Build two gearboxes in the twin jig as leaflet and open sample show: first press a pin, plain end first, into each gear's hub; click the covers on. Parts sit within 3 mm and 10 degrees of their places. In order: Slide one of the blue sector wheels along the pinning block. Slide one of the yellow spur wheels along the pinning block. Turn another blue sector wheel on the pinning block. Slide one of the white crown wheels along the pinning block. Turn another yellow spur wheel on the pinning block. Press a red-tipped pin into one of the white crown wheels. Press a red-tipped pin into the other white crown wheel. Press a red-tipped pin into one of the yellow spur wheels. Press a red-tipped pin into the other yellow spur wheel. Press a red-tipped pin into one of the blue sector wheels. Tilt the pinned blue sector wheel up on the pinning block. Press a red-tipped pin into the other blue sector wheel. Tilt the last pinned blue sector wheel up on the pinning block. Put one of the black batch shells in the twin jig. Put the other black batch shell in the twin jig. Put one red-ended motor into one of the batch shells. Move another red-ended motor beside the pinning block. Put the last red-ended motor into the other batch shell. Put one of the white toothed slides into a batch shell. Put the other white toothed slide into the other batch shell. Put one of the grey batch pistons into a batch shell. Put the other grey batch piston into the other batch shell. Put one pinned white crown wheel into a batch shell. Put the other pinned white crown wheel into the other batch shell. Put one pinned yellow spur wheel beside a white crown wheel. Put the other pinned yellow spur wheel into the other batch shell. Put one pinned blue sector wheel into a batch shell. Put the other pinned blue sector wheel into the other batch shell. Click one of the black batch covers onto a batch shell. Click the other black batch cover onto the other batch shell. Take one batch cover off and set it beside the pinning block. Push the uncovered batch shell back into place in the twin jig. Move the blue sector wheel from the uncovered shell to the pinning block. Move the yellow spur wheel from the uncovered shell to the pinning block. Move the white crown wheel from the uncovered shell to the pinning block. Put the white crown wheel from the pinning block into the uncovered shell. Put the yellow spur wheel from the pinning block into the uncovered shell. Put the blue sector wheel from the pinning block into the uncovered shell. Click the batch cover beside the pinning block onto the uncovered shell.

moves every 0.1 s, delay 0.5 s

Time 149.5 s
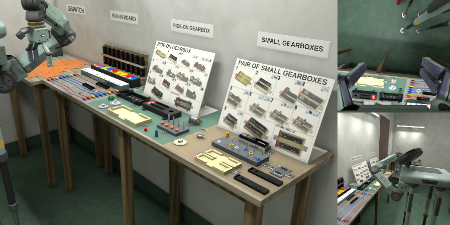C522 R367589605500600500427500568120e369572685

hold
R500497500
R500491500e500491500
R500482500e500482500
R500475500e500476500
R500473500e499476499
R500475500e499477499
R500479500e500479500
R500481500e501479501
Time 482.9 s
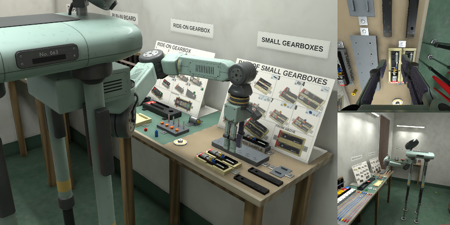C522 R558637514496600498425496434036e489582571

R516508486
R507509494501500499500e508506496
R502505499e502505500
hold
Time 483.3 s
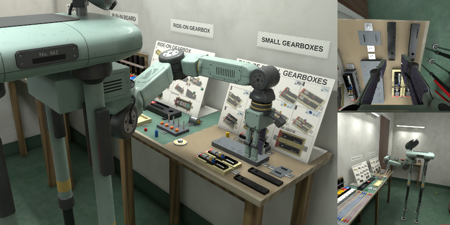C522 R572637501499600499424498435036e506580562

hold
R500508499
R501517498
R501522498
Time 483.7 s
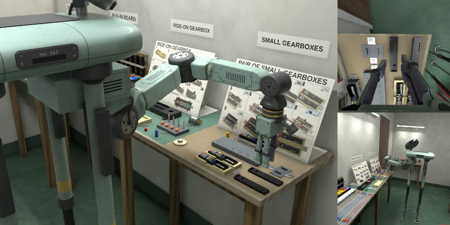C522 R577640497500600501424500435036e511582559

R501521499
R500517500
R500513500
R500509500
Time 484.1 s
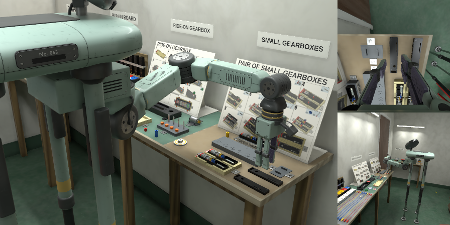C522 R577643497500600501424500435036e512583559

R500506500
hold
R500501500
hold
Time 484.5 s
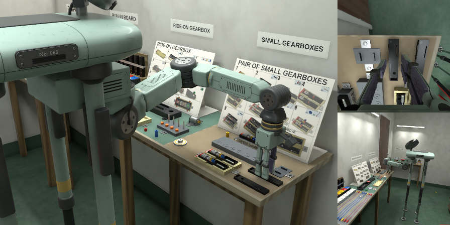C522 R577651497500600501424500435036e512587559

hold
R500500500499500500479
hold
hold
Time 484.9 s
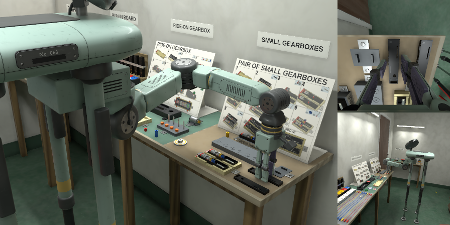C522 R577653497500600501424500435036e513588559

hold
hold
hold
hold
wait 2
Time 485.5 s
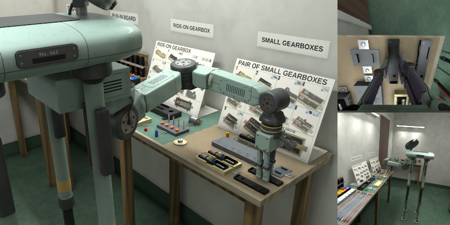C522 R577653497500600500424500435024e512588559

hold
R499487501
R495475502
R482468509
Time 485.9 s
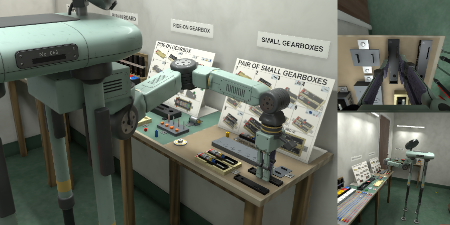C522 R577653497500600500424500435024e512588559

R468471516
R457481522
R452492524
R450499525500501501500
R449500526
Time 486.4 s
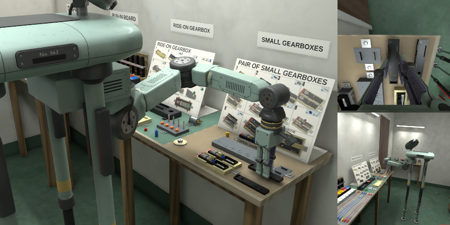C522 R576646497500600500424500435024e509584561

R450502525e446509518
R456504522
R470511515
R485515507
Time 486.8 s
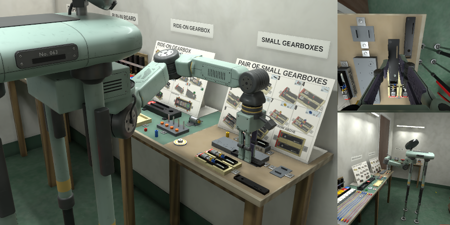C522 R558639506501600500424500435024e490581570

R495513502
hold
hold
hold
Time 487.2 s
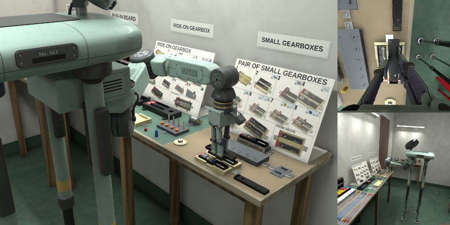C522 R539640516501600500423501436024e470584576

hold
hold
hold
R501501500
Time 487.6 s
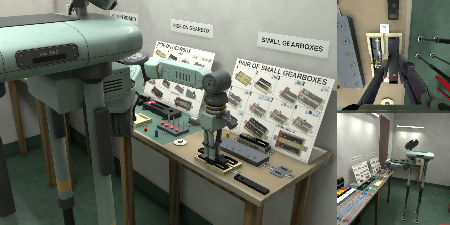C522 R537644517500600500423500436024e469586576

R501502499501500501500
R501503499
R501503499
R501504499
R501505500
R500506500
R500505500
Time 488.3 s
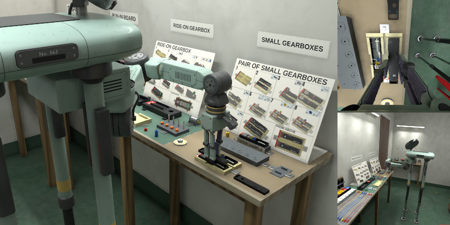C522 R537645516499600501423500436024e470586576

R500503500
hold
hold
R499505500
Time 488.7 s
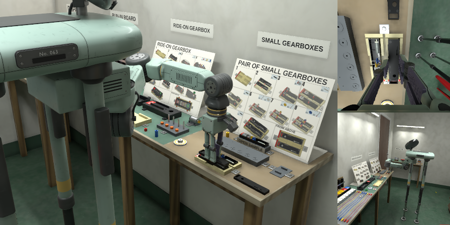C522 R537647516499600501423500436024e470586576

R499508500
R500511500
R500513500
hold
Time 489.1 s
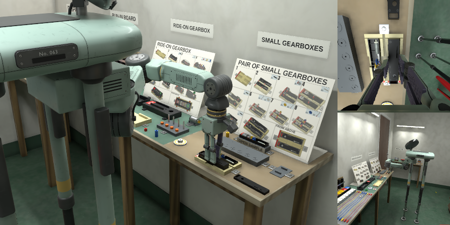C522 R537647516499600500423500436024e470587576

R500513500
hold
hold
R500504500
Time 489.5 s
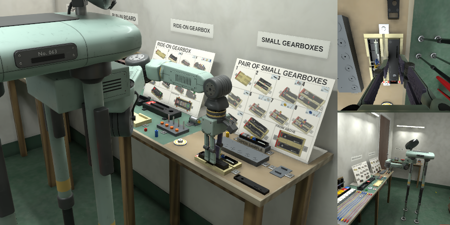C522 R537648516500600501423500436024e470587576

R500499500500500500511
R500498500
hold
hold
R500499501
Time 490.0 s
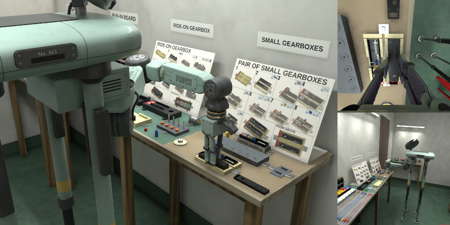C522 R537648516499600501423500436024e471587576

R500496500
R500491500
R500487500
R500485500
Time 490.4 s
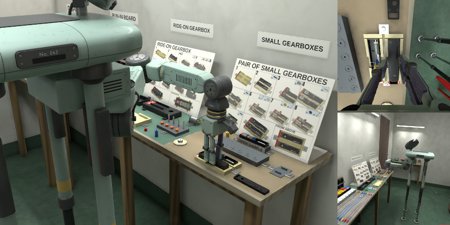C522 R537648516499600501423500436035e470587576

R500487500
R500490500
R500495500
hold
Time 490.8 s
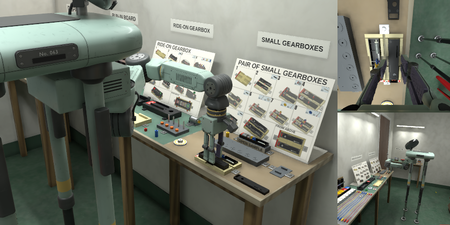C522 R537645516500600501423500436035e470585576

hold
R501502514
R503503529
R504505542
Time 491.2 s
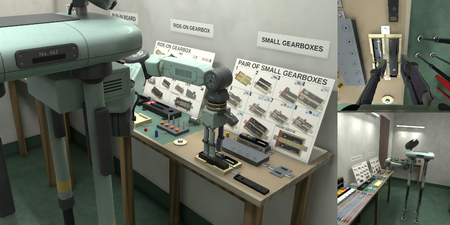C522 R537640516500600501423500436035e470583576

R506505547
R505505541499500499500
R503504529
R502502516
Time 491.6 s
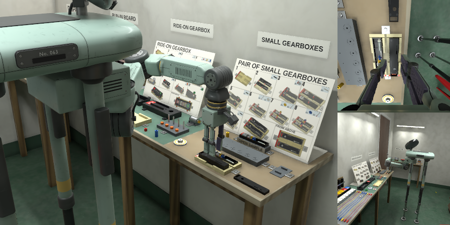C522 R538641520499600501423500436035e466584576

hold
hold
hold
hold
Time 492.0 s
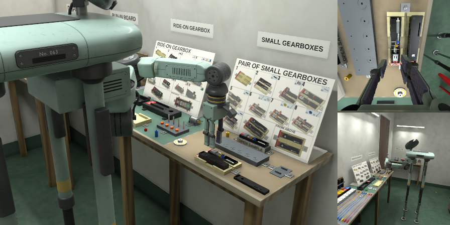C522 R539643537500600499423499436035e458588577

hold
hold
R503491493
R506484484
R512484471
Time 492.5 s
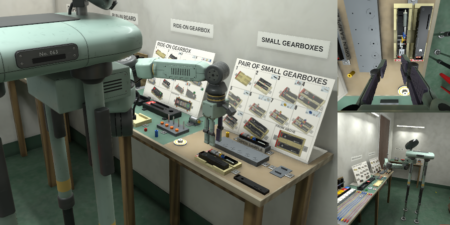C522 R540643540500600500423500436035e458588577

R517490460
R520496455
R520499453500499500500
R520500453
R521500452
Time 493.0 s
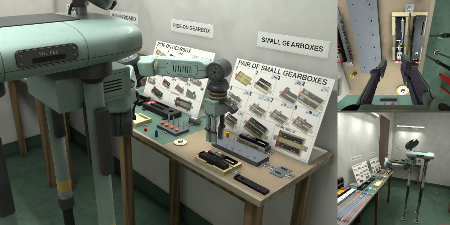C522 R542638533500600500423500436035e463585577

R520500453e547497482
R520501454
R519501456
R518502459
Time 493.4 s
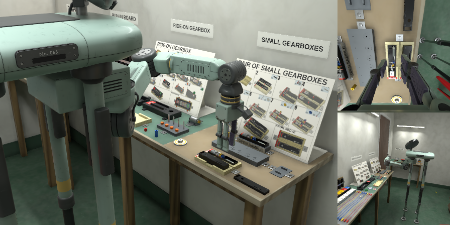C522 R551637514500600500424500435035e482580573

R512506472
R506509485
R502507495
hold
